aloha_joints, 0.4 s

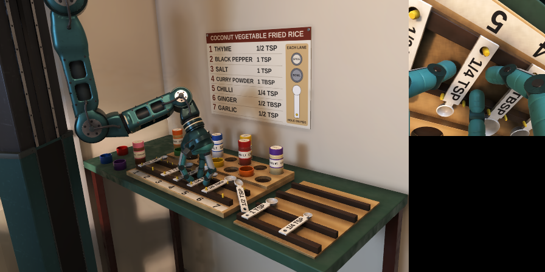R joints -34 -4 110 -30 -89 -120, 346 131 43, -9 6 -99, -86 49 10, 33, tips 0 -34 152, 17 10 152, -17 10 153. Torso joints 811. Base. Camera 703 -850 479, -30 91 -28, 95 29 -7
[-0.596, -0.071, 1.918, -0.524, -1.556, -2.094, 0.22, 0.000, -0.034, 0.152, 0.017, 0.010, 0.152, -0.017, 0.010, 0.153, 0.811, 0.000, 0.000, 0.000]

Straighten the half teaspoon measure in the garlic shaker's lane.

[-0.584, -0.024, 1.971, -0.547, -1.667, -2.110, 0.22, 0.000, -0.034, 0.152, 0.017, 0.011, 0.152, -0.017, 0.009, 0.153, 0.811, 0.000, 0.000, 0.000]
